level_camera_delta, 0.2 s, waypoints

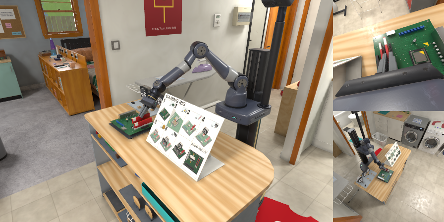R -173 574 1193, -53 70 -47, -66 1 75, 6. Base. Camera 666, -1 42 91, 100 2 0

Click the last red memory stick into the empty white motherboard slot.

R500502498500500500494 B500500500
